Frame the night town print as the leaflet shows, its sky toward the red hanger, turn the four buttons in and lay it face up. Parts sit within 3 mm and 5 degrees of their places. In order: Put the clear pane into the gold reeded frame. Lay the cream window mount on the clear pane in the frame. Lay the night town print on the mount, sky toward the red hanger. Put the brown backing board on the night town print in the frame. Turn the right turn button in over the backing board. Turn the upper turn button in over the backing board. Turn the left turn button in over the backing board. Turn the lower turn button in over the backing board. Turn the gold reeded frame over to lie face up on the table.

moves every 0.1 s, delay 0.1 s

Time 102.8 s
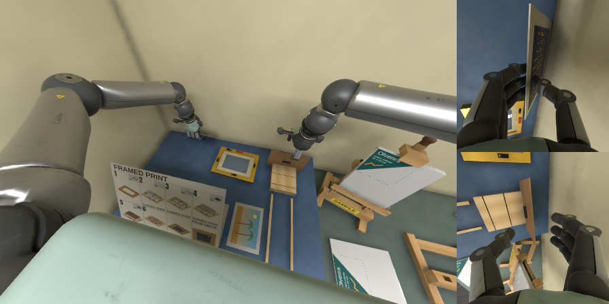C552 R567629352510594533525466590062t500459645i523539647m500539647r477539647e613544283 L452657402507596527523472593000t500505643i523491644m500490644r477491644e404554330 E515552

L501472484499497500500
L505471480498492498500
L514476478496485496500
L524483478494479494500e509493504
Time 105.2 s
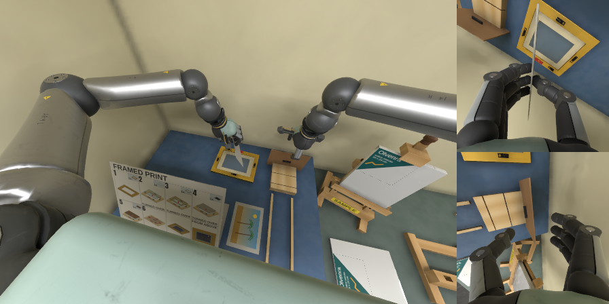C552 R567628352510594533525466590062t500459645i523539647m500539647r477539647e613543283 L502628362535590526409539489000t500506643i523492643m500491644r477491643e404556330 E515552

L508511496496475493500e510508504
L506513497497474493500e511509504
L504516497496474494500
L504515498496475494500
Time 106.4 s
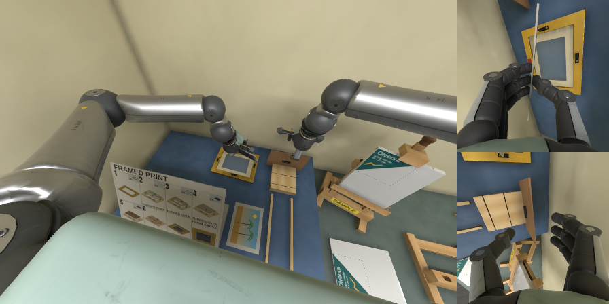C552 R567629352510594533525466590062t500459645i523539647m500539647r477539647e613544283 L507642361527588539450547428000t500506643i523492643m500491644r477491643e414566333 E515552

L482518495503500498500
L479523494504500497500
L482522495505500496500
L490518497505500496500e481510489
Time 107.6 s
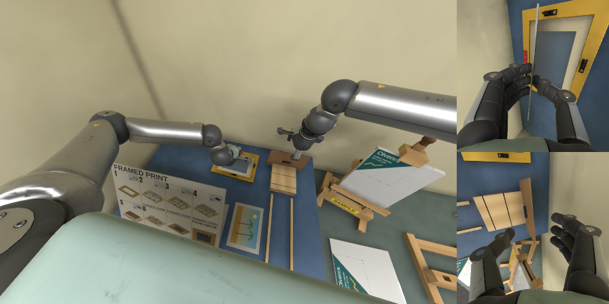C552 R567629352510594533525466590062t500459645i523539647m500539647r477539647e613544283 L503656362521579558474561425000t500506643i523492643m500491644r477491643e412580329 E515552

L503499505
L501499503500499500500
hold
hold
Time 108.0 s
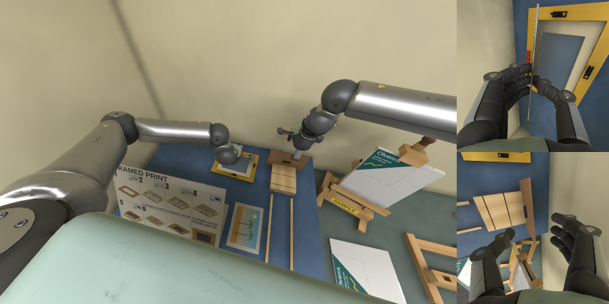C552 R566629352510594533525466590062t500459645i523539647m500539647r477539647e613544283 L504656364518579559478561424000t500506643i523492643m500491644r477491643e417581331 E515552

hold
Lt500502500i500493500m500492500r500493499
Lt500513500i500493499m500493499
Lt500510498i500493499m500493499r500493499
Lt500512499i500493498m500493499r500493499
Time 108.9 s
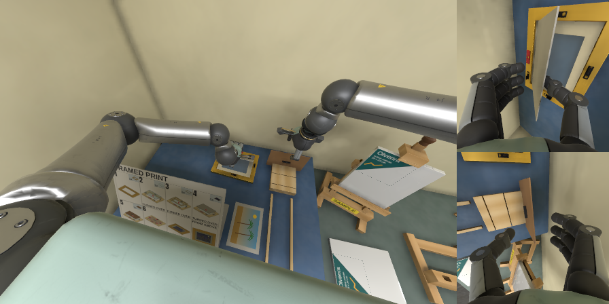C552 R567629352510594533525466590062t500459645i523539647m500539647r477539647e613544283 L504656364518579559478561424031t500525644i523476642m500476643r477476642e418581331 E515552

Li500491500r500491500
Li500495500m500495500
hold
hold
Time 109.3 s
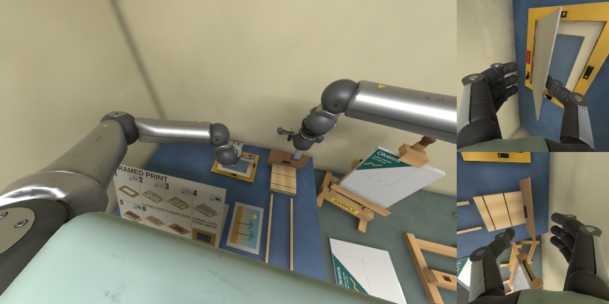C552 R567629352510594533525466590062t500459645i523539647m500539647r477539647e613544283 L504656364518579559478561424041t500526645i523467643m500467643r477466643e418581331 E515552

R506503501495500502500t500504500i500496500m500497500r500497500 L499500498499500501500
R512507502490500503500t500505500i500495500m500495500r500495500 L498502497497500501500
R516510503489500503500t500505500i500495500m500495500r500495500 L497503497496500501500
R516511503488499503500t500505500i500495500m500495500r500495500e492500507 L497504497496500502500
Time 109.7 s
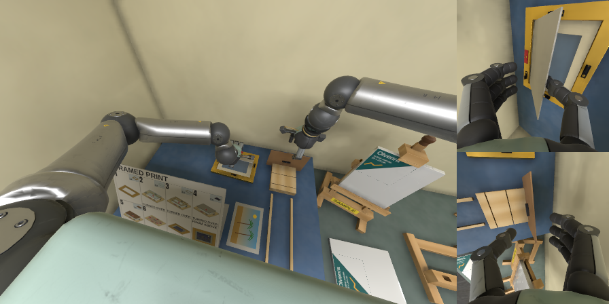C552 R569631353507596526526473593057t500462645i523536647m500537647r477537647e613545284 L504657363517580557477560423042t500526645i523466643m500466643r477466643e418581331 E515552

R515511503488500504500t500505500i500495500m500495500r500495500e486494511 L497504496496500502500
R514511504489500503500t500505500i500495500m500495500r500495500e483493513 L496504496495500501500
R513513503490500503500t500505500i500494500m500495500r500495500e484499513 L496505496494500501500
R510515502492500502500t500505500i500494500m500495500r500495500e486506512 L496506496494500502500
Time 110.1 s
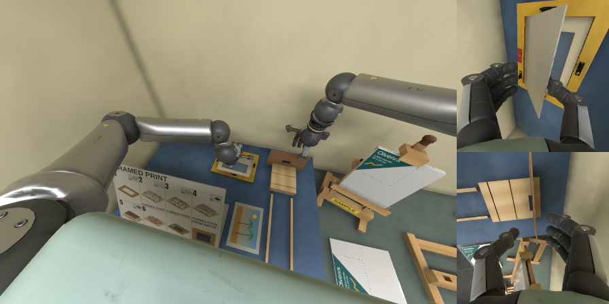C552 R576636354502600508527491596046t500467645i523531647m500531647r477531647e608543287 L502659362515584552476554419042t500526645i523466643m500466643r477466643e418581331 E515552

R507516501495500501500t500506500i500494500m500495500r500495500e490509509 L496507495494500502500
R503514500t500506500i500494500m500495500r500495500e492509507 L496507496494500502500
R501512498t500506500i500494500m500495500r500495500 L496507496494500502500
R500510498500500500500t500506500i500494500m500495500r500495500 L497507496494500502500
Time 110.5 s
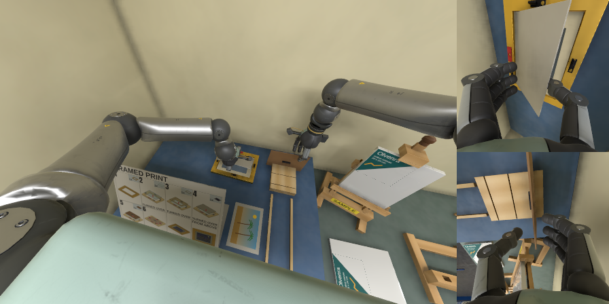C552 R579644355500600500527500596033t500474645i523523647m500524647r477524647e604546290 L501663360513590542474544414042t500526645i523466643m500466643r477466643e419582331 E515552

R499505499t500506500i500494500m500495500r500495500 L497507496494500502500
R499501499t500506500i500494500m500495500r500495500 L497507497494500502500
Rt500506500i500494500m500495500r500495500 L497508497494500502500
Rt500506500i500494500m500495500r500495500 L497508497494500501500
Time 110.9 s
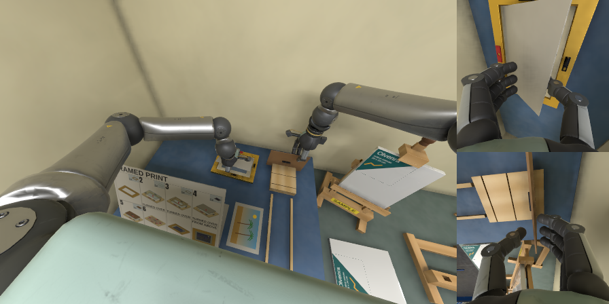C552 R579646355500600500527500596021t500480645i523516647m500518647r477518647e604548291 L499667359510594534473535410042t500526645i523466643m500466643r477466643e420582331 E515552

Rt500506500i500494500m500495500r500495500 L497506497495500501500
Rt500506500i500494500m500495500r500495500 L496506498496500502500
Rt500506500i500494500m500495500r500495500 L497506498496500501500
Rt500506500i500499499m500495500r500495500 L498504498497500501500
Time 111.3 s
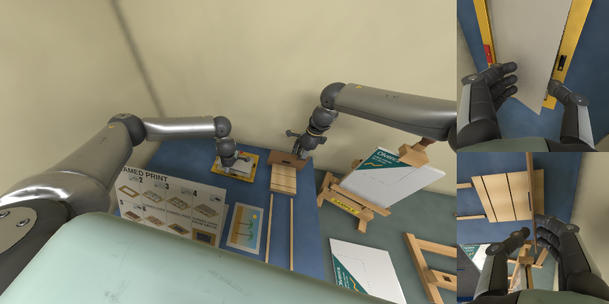C552 R579646355500600500527500596008t500487645i523510648m500513647r477513647e604548291 L498670358508596527472528408042t500526645i523466643m500466643r477466643e421583331 E515552

Rt500506500m500495500r500495500 L499502497
Rt500505500m500495500r500494500 L499500496
Rt500505497i500495498m500497498r500497498 L499499495
Rt500514492i500489496m500492496r500492496 L498499495
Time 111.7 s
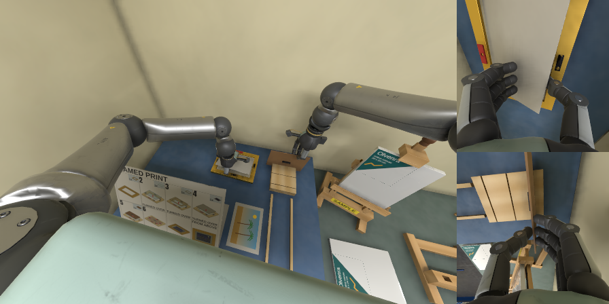C552 R579646355500600500527500596000t500492646i523510647m500509648r477509648e604547290 L497671357507597525472526408042t500526645i523466643m500466643r477466643e421584331 E515552

Rt500522486i500485494m500487493r500487493 L498499495
Rt500524485i500485494m500486493r500485493 L498499494
L498499494e500497501
Ri500485494m500486494 L498499493
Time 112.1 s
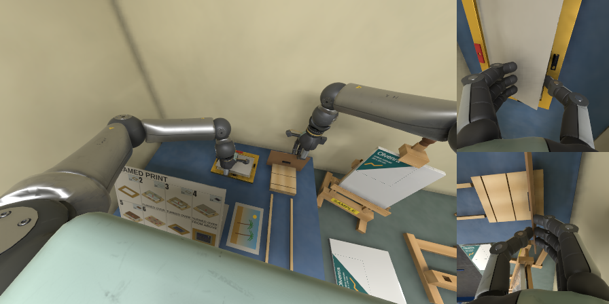C552 R579646355500600500527500596000t500493644i523508646m500508646r477509646e604548290 L497671355507597525472526408042t500526645i523466643m500466643r477466643e421584330 E515552

L498498493
L497497492
L498485493i500500502m500500502r500500502e499491503
L499471494t500501500i500500503r500501503e501475508
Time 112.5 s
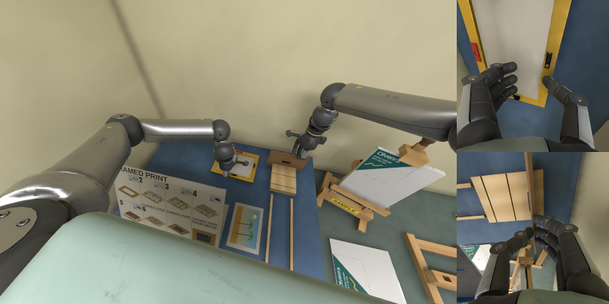C552 R579646355500600500527500596000t500493644i523508647m500508646r477509646e604548290 L496670352507597525472526408042t500526645i523466643m500466643r477466643e420583330 E515552

L499461497m500500502e503458512
L499457498i500500502m500500502r500500502e504452511
L499463498e504458507
L500474498e504469504
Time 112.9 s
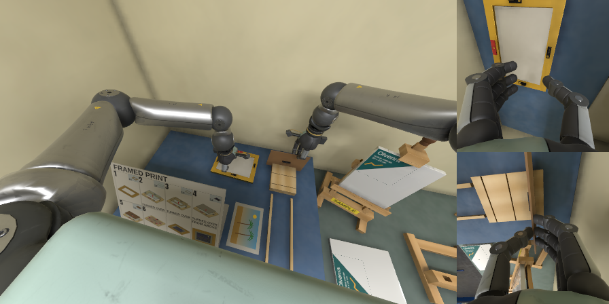C552 R579646355500600500527500596000t500493644i523508647m500508646r477509646e604548290 L496654352507596526472527408043t500526645i523466646m500465646r477466646e420567334 E515552

L500486498e503483502
hold
hold
hold
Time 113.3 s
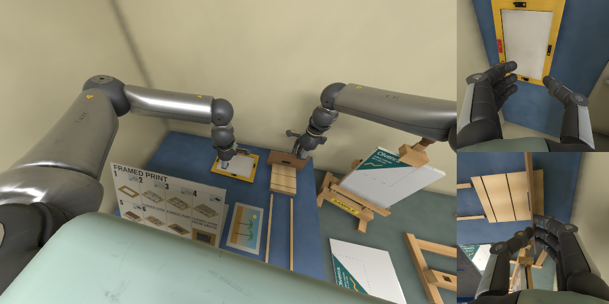C552 R579646355500600500527500596000t500493644i523508647m500508646r477509646e604548290 L496649352507596525472526408043t500526645i523466646m500465646r477465646e421559335 E515552

hold
L510510497e515498503
Rt500523486i500484493 L522521496e529502505
L529527496499500500500e534513504
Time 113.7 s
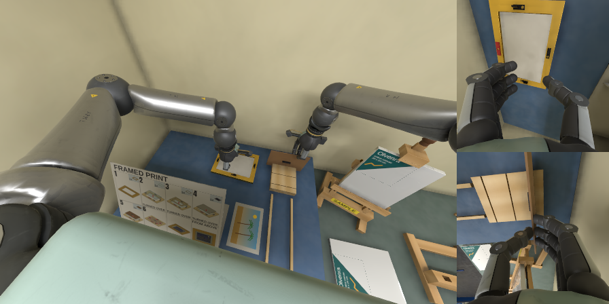C552 R580646355500600500527500596000t500493644i523508647m500508646r477509646e604548290 L499652351507597525472526408043t500526645i523466646m500465646r477465646e423558336 E515552

L529529496e532520502
L526529496e526524500
L520525496e522523498
L511520497
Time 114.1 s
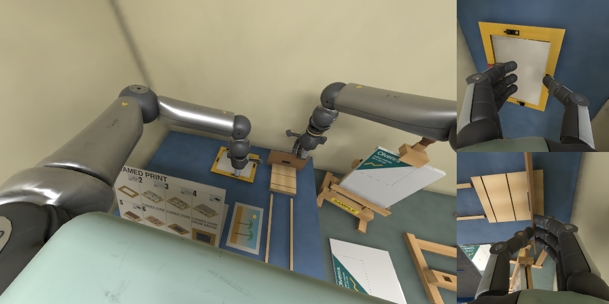C552 R579646355499600500527500596000t500493644i523508647m500508646r477508646e604548290 L510665350507597524472525407043t500526645i523466646m500465646r477465646e436565337 E515552

L503516498
L500511500
L499508501
L500505502
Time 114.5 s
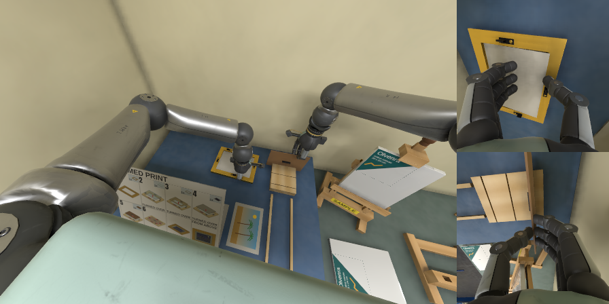C552 R579646355500600500527500596000t500493644i523508647m500508646r477508646e604548290 L513671350507597524472525407043t500526645i523466646m500465646r477465646e440571336 E515552

L501502504
L501502507t500500501
L501501508t500501502
L501500507
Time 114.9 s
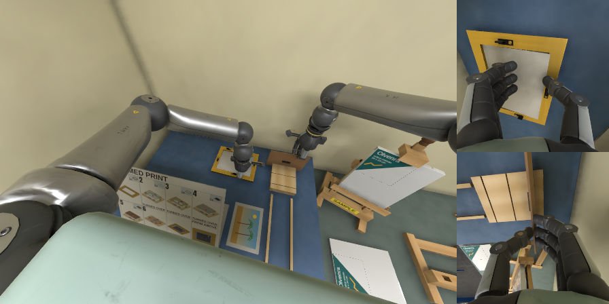C552 R579646356500600500527500596000t500493644i523508647m500508646r477508646e604548291 L513672352507597524472525407043t500526644i523466646m500465646r477465646e441572336 E515552

L501497505t500501502
L499488502
L495476498
L484469495t500500499e482480503
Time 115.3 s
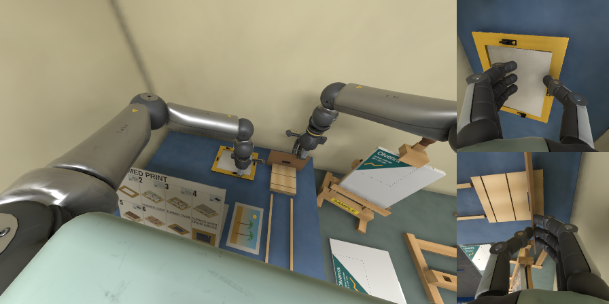C552 R579646355500600500527500596000t500493644i523508647m500508646r477508646e604548290 L513669354507597524472525407044t500527646i523466646m500465646r477465646e441570336 E515552

L473468494t500499499e476474502
L467468495e470474500
L468469495e469478498
L474475496
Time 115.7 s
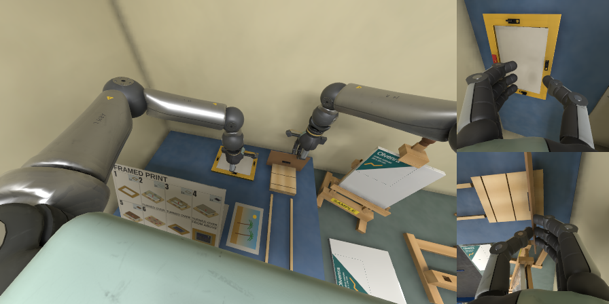C552 R579646355500600500527500596000t500493644i523508647m500508646r477508646e604548290 L502655352508597524472526407043t500526646i523466646m500465646r477465646e430560337 E515552

L481482497
L490490498
L497496498501500501500
Rt500522487i500483492
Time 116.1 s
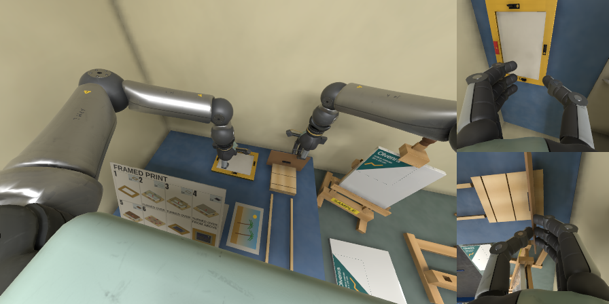C552 R580646355500600500527500596000t500493644i523508647m500508646r477508646e604547290 L496648352507597524472525407043t500526645i523466646m500465646r477465646e421555335 E515552

hold
hold
Lt500501499
Lt500512502i500490502m500490502r500490502
Lt500538501i500472500m500472500r500472500
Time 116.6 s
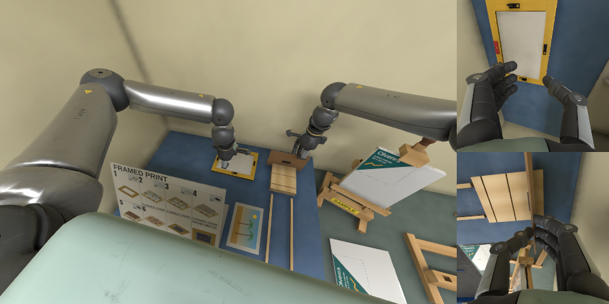C552 R579646355500600500527500596000t500493644i523508647m500508646r477508646e604547290 L496648352507597525472526408043t500526645i523466646m500465646r477465646e422555335 E515552

Lt500560490i500455494m500455494r500455494
Lt500561480i500452487m500452487r500447483
Lt500545478i500459482m500460482r500463485
Li500475485m500475485r500478487
